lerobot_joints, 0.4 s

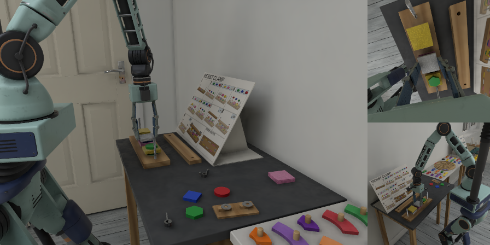R joints -32 35 20 120 -26 28 -32, 307 310 76, 1 0 -100, 97 23 1, 55. Torso joints 380. Base. Camera 355 -714 386, 9 96 -26, 99 -10 -3
{"j1.pos": -31.8, "j2.pos": 35.5, "j3.pos": 19.8, "j4.pos": 119.9, "j5.pos": -25.7, "j6.pos": 28.4, "j7.pos": -32.1, "grip.pos": 40, "t1.pos": 379.5, "forward.pos": 0.0, "left.pos": 0.0, "turn_left.pos": 0.0}

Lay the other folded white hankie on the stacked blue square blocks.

{"j1.pos": -31.9, "j2.pos": 35.8, "j3.pos": 19.7, "j4.pos": 119.8, "j5.pos": -25.8, "j6.pos": 28.2, "j7.pos": -31.9, "grip.pos": 47, "t1.pos": 379.4, "forward.pos": -0.1, "left.pos": 0.0, "turn_left.pos": 0.0}
